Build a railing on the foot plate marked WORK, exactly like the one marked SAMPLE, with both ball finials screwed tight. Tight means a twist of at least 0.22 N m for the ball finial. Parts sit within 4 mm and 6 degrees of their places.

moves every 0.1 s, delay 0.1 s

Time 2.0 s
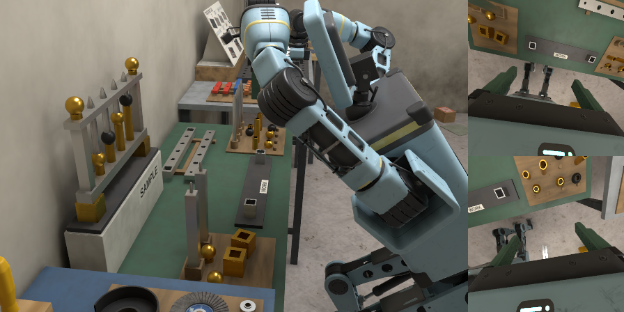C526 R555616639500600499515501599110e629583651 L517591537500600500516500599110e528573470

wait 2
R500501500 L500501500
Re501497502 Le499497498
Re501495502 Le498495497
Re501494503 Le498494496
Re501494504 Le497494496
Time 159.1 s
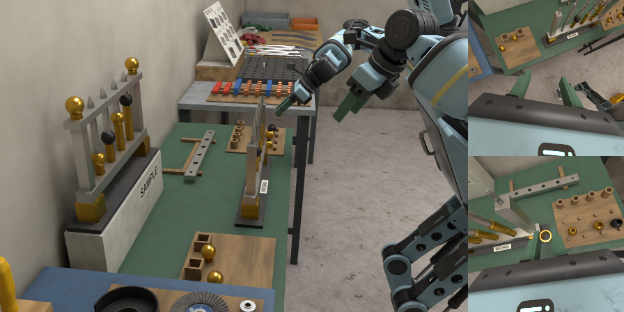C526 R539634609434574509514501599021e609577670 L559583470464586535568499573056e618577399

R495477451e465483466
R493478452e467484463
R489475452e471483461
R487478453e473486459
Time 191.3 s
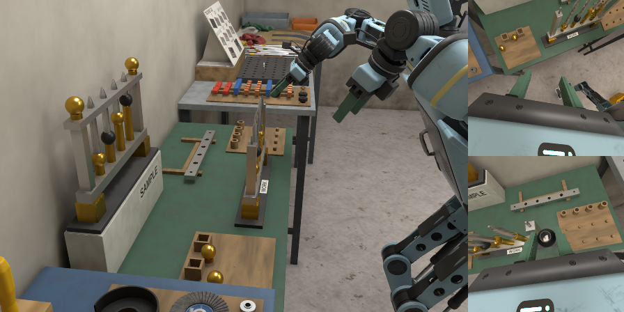C526 R531615606434574509514501599034e609567667 L559583470464586535568500573056e618577399

R479470462e472480466
R479472463e475480465
R482480467e479487469
R486491473e483493474
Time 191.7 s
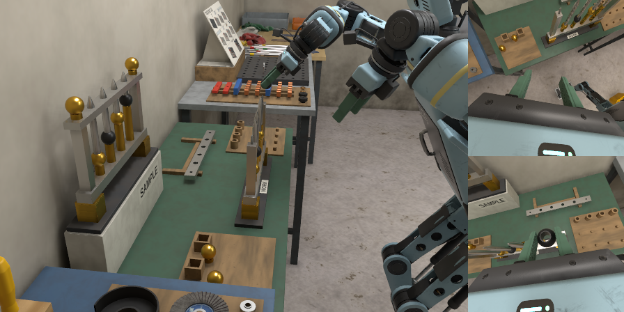C526 R522603589434575509514501599034e597559653 L559583470464587535568499573056e618577399

R491504484
R495511494
R499511499
hold
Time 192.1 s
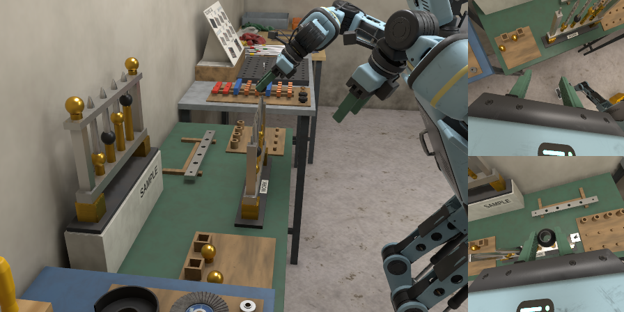C526 R520607586434574509514501599034e594560649 L559583470464586535568499573056e618577399

hold
hold
R500505500
R500511500
R500516500
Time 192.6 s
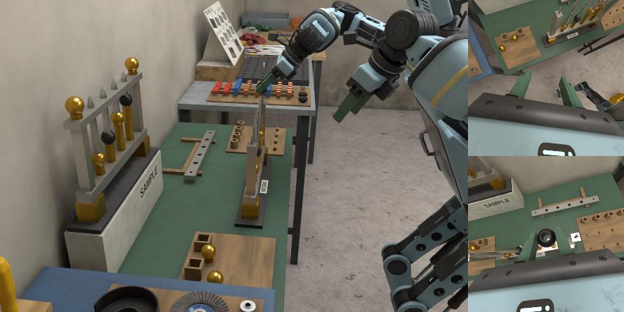C526 R520608586434574508514501599034e594561649 L559583470464586535568499573056e618577399

R500518501
R501520501
R501522500e497509500
R500529500e496511499
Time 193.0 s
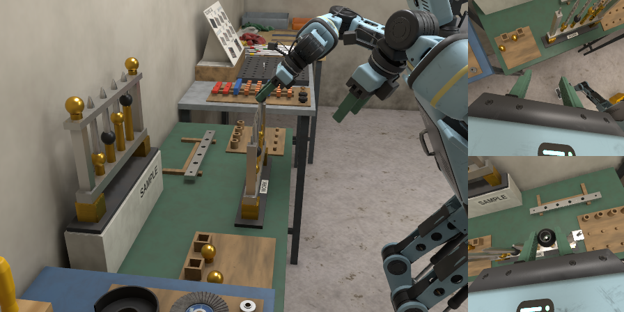C526 R520616586434574508514501599034e592566649 L559583470464586535568499573056e618577399

R500533500e495515499
R501530500e496514500
R501521500e498510500
R500515500
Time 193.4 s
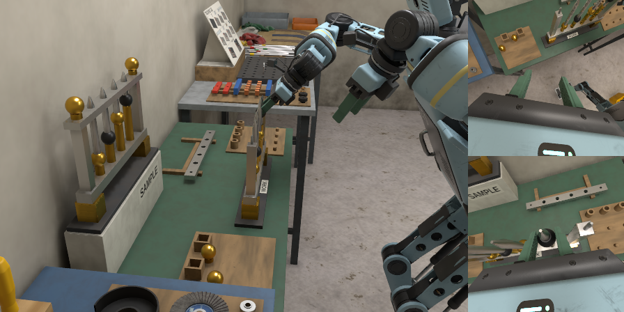C526 R520629586434574509514501599034e591571649 L559583470464586535568499573056e618577400

R500511500
hold
R500501500
hold
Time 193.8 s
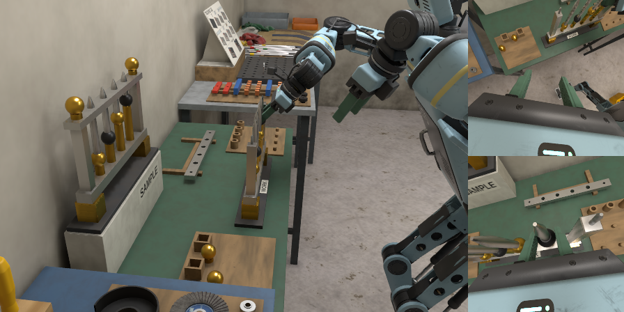C526 R521633586434574508514501599034e590573649 L559583470464586535568499573056e618577399

hold
R500500500500500500515
R500500500500500500514
hold
hold
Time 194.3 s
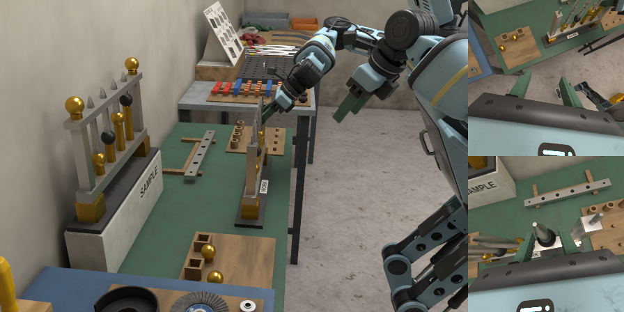C526 R521633586434574508514501599048e590573649 L559583470464586535568499573056e618577399

R501499500
R506494500
R511487499
R516481498501499500500
R518478497501497499500
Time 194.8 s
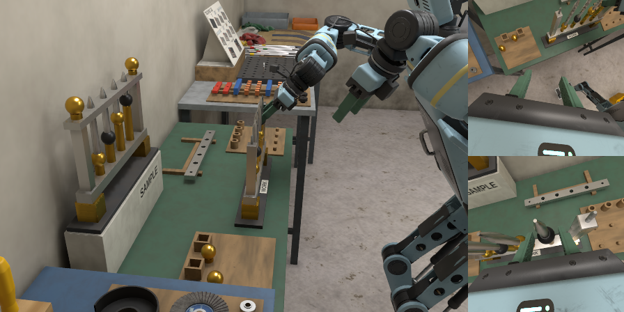C526 R524629586434574508513501599048e592570650 L559583470464586535568499573056e618577399

R512482497502495498500
R504489499503493496500
R500493500504489495500e506490504
R498493501504486494505
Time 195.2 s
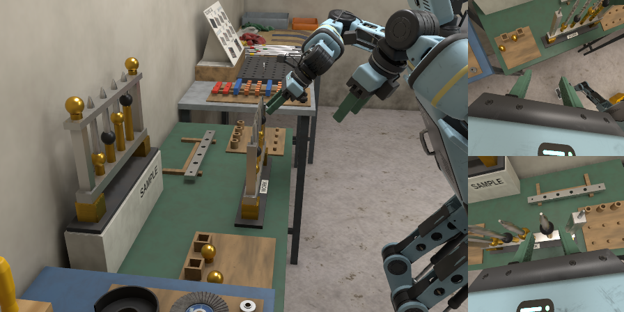C526 R528622585436577505504497600048e595566652 L559583470464586535568499573056e618577399

R499493502505485493500
R498493503506484492500
R498495503506484492500
R498495502505484492500
